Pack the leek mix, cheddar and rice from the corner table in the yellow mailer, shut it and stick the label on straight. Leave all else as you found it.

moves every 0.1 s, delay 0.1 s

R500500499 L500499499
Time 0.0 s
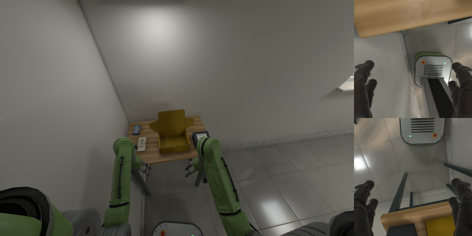C544 R530663314500600500400500506126t518426647i518574647m482574647r482426647e548620242 L440674321500600500600500494126t518574647i518426647m482426647r482574647e450629247

hold
R500499499e500499500 Le500506501
hold
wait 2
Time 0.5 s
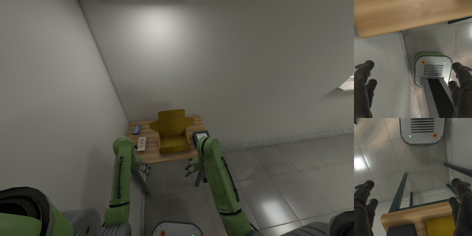C544 R530662314500600500400500506126t518426647i518574647m482574647r482426647e548619242 L440673321500600500600500494126t518574647i518426647m482426647r482574647e450630247

hold
B501500501
B507498504
B516496509
B527494515
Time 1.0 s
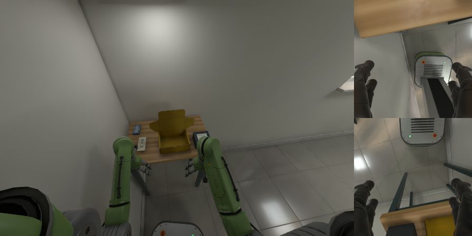C543 R530662315500600500400500506126t518426647i518574647m482574647r482426647e549619243 L441673322500600500600500494126t518574647i518426647m482426647r482574647e450630249

B537491520
B545489525
B551489528
B554489529
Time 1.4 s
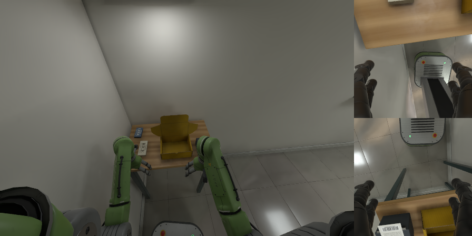C543 R530662315500600500400500506126t518426647i518574647m482574647r482426647e549619244 L441673322500600500600500494126t518574647i518426647m482426647r482574647e450630249

B553488529
B551489529
B546490526
B539491522
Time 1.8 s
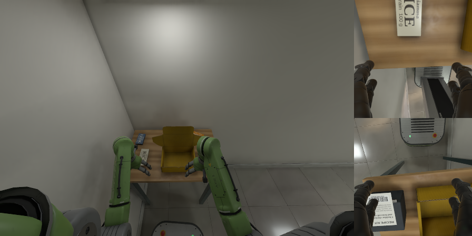C544 R530663314500600500400500506126t518426647i518574647m482574647r482426647e548619241 L440673321500600500600500494126t518574647i518426647m482426647r482574647e450630247

B531493517
B521495511
B509498505
hold
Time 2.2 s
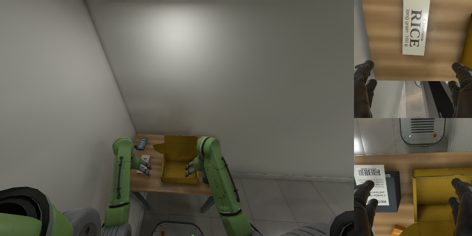C544 R530663313500600500400500506126t518426647i518574647m482574647r482426647e548619239 L440673320500600500600500494126t518574647i518426647m482426647r482574647e450629245

hold
hold
hold
hold
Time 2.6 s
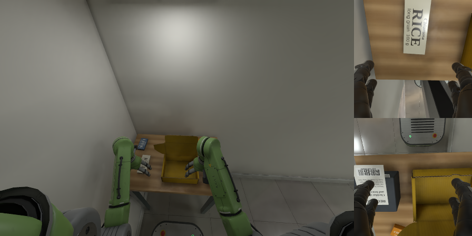C544 R530662314500600500400500506126t518426647i518574647m482574647r482426647e549619242 L440673321500600500600500494126t518574647i518426647m482426647r482574647e450630248

hold
hold
hold
hold
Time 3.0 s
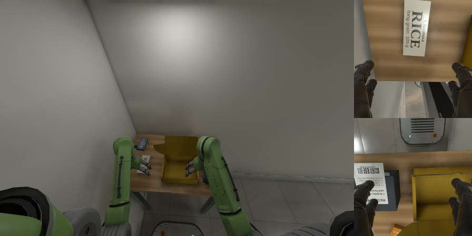C544 R530663314500600500400500506126t518426647i518574647m482574647r482426647e548619241 L440673321500600500600500494126t518574647i518426647m482426647r482574647e450630247

R511496506500496500500t500504500i500496500m500496500r500504500e499500507 L496499511t500495500i500505500m500505500r500495500
R523494517500490500500t500510500i500490500m500490500r500510500e498498515 L493500528500501500500t500490500i500510500m500510500r500490500
R533492527500483500500t500512500i500489500m500489500r500511500e499498522 L491500544500503500500t500488500i500512500m500512500r500488500e497499521
R539491532500478500500t500510500i500489500m500489500r500511500e501497528 L490499554500504500500t500490500i500511500m500511500r500489500e492496551
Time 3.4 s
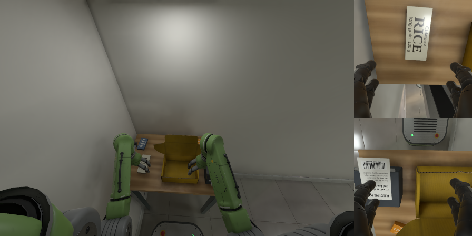C543 R535661318500600500400500499122t518431647i518569647m482569647r482431647e548618246 L439673328500600500600500493121t518569647i518431647m482431647r482569647e449630255

R541492534500474500500t500507500i500489500m500489500r500511500 L492496560500503500500t500493500i500511500m500511500r500489500
R540495534501471499500t500505500i500489500m500489500r500511500 L495493561501503500500t500495500i500504500m500504500r500496500
R538499534501469499500t500505500i500496500m500496500r500504500 L497494559t500495500i500504500m500504500r500496500
R536506535501469499500t500506500i500496500m500496500r500504500 L496498557t500498500i500501500m500501500r500499500
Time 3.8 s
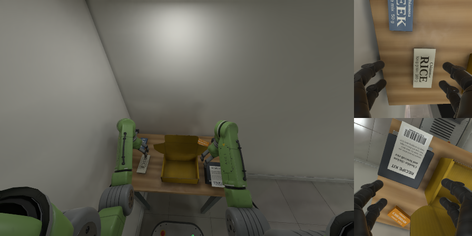C544 R552657332499600499408499461096t518443647i518554647m482554647r482446647e550614257 L435671352500600499599500488097t518557647i518444647m482444647r482556647e446624277

R530510539502470500500t500501500i500496500m500496500r500504500 L494502554t500496501i500516500m500516500r500484500
R522513542502472500500t500510501i500477499m500477499r500523499 L493506547t500502500i500501500m500501500r500499500
R509515543501476499500t500501500i500499500m500499500r500501500 L494508533t500498500i500501500m500501500r500499500
R496514543502481499500t500506500i500494500m500494500r500506500 L496508517t500498499i500495499m500495499r500505499
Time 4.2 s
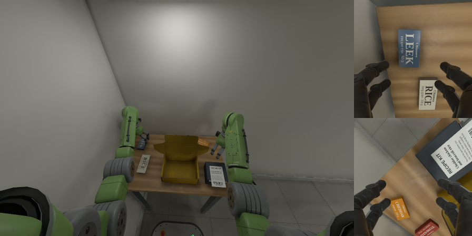C544 R565661349499600499434499425082t518448647i518546647m482546647r482454647e554611274 L433672375500600498599499488085t518554648i518453647m482453647r482547647e443616300

R480513545502487499500t500499499i500510500m500510500r500490500 L498505506
R468513545502493499500t500499499 Li500499500m500499500r500501500
R464513542
R466513535
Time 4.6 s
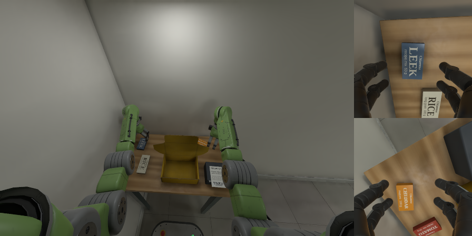C544 R560667366500600498451498413078t518452647i518545647m482545647r482455647e553608292 L432674380500600500599500488088t518552647i518448646m482448646r482552646e442614303

R475513523
R486512512 L500499499
R493507504
R497502499502500501500
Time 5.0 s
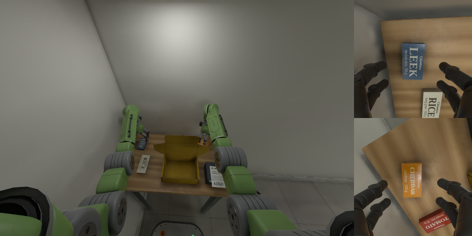C544 R549674380501600499452499413084t518450646i518550647m482550647r482450647e549605303 L432675380500600500599500488088t518552647i518448647m482448647r482552647e443615302

hold
hold
hold
hold
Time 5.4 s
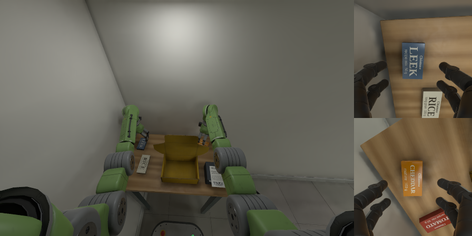C544 R548674381500600500452500412084t518450646i518550647m482550647r482450647e548606303 L432674380500600500599500488088t518552647i518448647m482448647r482552647e442615303

hold
R501499498
hold
hold
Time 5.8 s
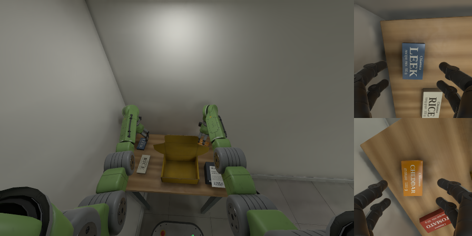C544 R548674381500600500452500412084t518450646i518550647m482550647r482450647e548606302 L432675380500600500599500488088t518552647i518448647m482448647r482552647e442615303

hold
hold
Re500492503 L501512499t500495500i500504500m500504500r500496500e500496502
Re500491503 L501524499e500500503
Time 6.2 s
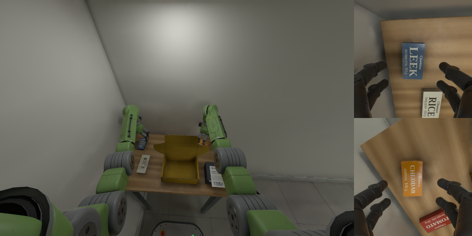C544 R548675381500600500452500413084t518450646i518550647m482550647r482450647e548606303 L432675380500600500599500488087t518552647i518448647m482448647r482552647e442615303

L501529498i500504500m500504500r500496500
L501529498t500498500i500504500m500504500r500496500
L501525499i500505500m500505500r500495500
L500520499t500499500
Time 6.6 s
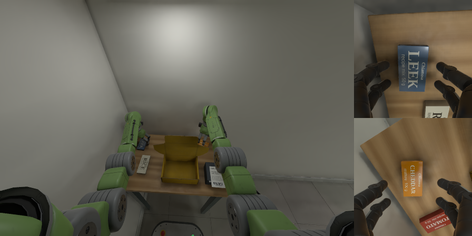C544 R548676380500600500452500413084t518450646i518550647m482550647r482450647e549605303 L432689380500600499599500488077t518547647i518453647m482453647r482547647e442617303

L500511498t500498500i500505500m500505500r500495500
Lt500497500i500505500m500505500r500495500
Lt500496500i500505500m500505500r500495500
Lt500495500i500505500m500505500r500495500
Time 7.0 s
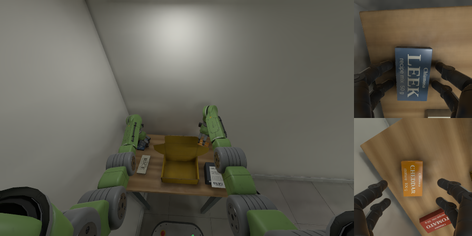C544 R548676380500600500452500413084t518450646i518550647m482550647r482450647e549605303 L432693380500600500599500488069t518544647i518459647m482459647r482541647e442618304

Lt500495500i500505500m500505500r500495500
Lt500495500i500505500m500505500r500495500
Lt500495500i500505500m500505500r500495500
Lt500495500i500505500m500505500r500495500
